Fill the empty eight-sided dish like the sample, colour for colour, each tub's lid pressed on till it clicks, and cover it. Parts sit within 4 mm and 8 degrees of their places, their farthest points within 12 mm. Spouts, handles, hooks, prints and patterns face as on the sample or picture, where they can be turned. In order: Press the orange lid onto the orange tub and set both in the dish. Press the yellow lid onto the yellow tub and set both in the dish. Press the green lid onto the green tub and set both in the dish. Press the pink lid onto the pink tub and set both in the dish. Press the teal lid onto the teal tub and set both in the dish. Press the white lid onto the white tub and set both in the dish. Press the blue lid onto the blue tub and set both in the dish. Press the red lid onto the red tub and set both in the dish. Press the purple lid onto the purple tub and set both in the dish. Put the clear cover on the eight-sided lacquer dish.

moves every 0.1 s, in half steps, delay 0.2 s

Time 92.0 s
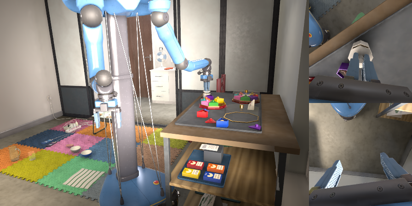C513 R440584502500600500599500489094e410541584 L605590715500600500592500539013e541526669

hold
L500508503
hold
hold
L500518503
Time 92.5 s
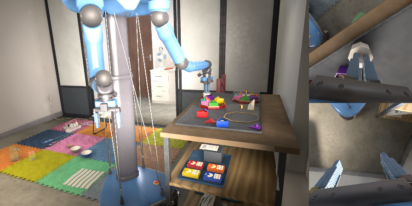C513 R440584502500600500599500489094e410541584 L605594715501600500592500539013e542525670

L500526503
L500528503
hold
L500520503
L499514502
L499512502
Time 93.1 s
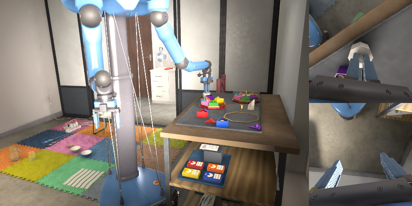C513 R440584502500600500599500489094e410541584 L605594715501600500592499539013e542525670

hold
hold
L499522504
L500528503
L500530503
